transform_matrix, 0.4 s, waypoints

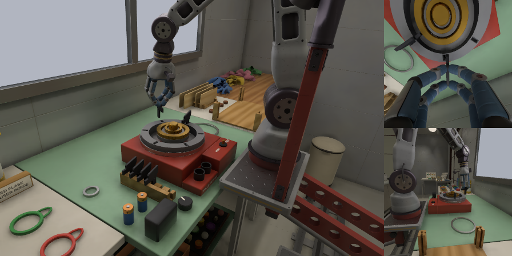R 709 108 181, 15 -8 -99, 50 87 1, 0, tips 18 -8 146, 18 8 146, -18 8 146, -18 -9 146. Base. Camera 182 788 486, 44 -79 -43, -85 -52 6
matrix: -0.855 0.497 0.152 0.709 0.491 0.868 -0.076 0.108 -0.169 0.010 -0.985 0.181; gripper: 0.000; thumb: 0.018 -0.008 0.146; index: 0.018 0.008 0.146; middle: -0.018 0.008 0.146; ring: -0.018 -0.009 0.146
base: 0.000 0.000 0.000

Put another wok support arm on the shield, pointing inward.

matrix: -0.862 0.484 0.152 0.696 0.478 0.875 -0.074 0.105 -0.169 0.009 -0.986 0.174; thumb: 0.018 0.007 0.137; index: 0.018 -0.015 0.133; middle: -0.018 -0.016 0.133; ring: -0.018 0.015 0.133
